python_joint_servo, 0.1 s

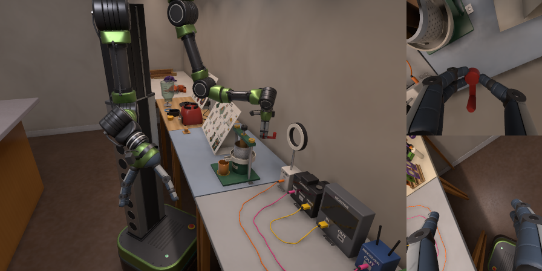R joints 46 -4 116 40 -69 100, 460 -519 292, 36 -36 -86, -89 -42 -19, 126, tips 0 -75 146, 12 74 147, -12 74 147. L joints 1 13 83 -40 -104 -83, 530 296 175, 0 0 -100, -26 97 0, 17, tips 0 15 144, 12 -18 146, -12 -19 147. Torso joints 816. Base. Camera 874 -916 745, -46 78 -43, 86 51 0
right.servo_j([0.807, -0.078, 2.024, 0.701, -1.211, 1.753])
right.gripper.move(0.126)
right.move_thumb(0.000, -0.075, 0.146)
right.move_index(0.012, 0.074, 0.147)
right.move_middle(-0.012, 0.074, 0.147)
left.servo_j([0.016, 0.229, 1.445, -0.695, -1.807, -1.449])
left.gripper.move(0.017)
left.move_thumb(0.000, 0.015, 0.144)
left.move_index(0.012, -0.018, 0.146)
left.move_middle(-0.012, -0.019, 0.147)
torso.move(0.816)
base.move(0.000, 0.000, 0.000)

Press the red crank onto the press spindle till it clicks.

left.servo_j([-0.034, 0.204, 1.585, -0.715, -1.787, -1.655])
left.gripper.move(0.002)
left.move_thumb(0.000, -0.013, 0.129)
left.move_index(0.012, 0.007, 0.134)
left.move_middle(-0.012, 0.009, 0.134)
